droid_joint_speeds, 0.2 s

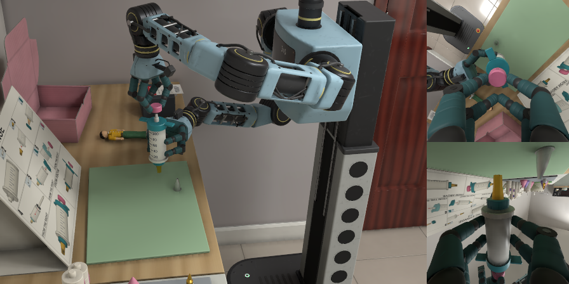R joints -8 -8 -24 112 -123 39 28, 468 98 122, 58 82 0, -82 58 0, 36, tips 19 -26 130, 19 26 131, -19 26 131, -19 -25 131. L joints 110 28 -93 86 109 -97 -85, 486 92 242, -3 -2 -100, 81 59 -4, 23, tips 19 19 130, 19 -20 131, -19 -5 126, -19 6 126. Torso joints 682. Base. Camera 564 1358 851, -16 -85 -50, -98 18 2

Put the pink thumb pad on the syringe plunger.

[0.00, 0.00, 0.00, 0.00, 0.00, 0.00, 0.00, 0.81, 0.000, 0.000, 0.000, 0.000, 0.000, 0.000, 0.000, 0.000, 0.000, 0.000, 0.000, 0.000, -0.05, 0.02, -0.02, 0.05, -0.04, 0.05, 0.02, 0.92, 0.000, 0.000, 0.000, 0.000, 0.000, 0.000, 0.000, 0.000, 0.000, 0.000, 0.000, 0.000, 0.000, 0.000, 0.000, 0.00]
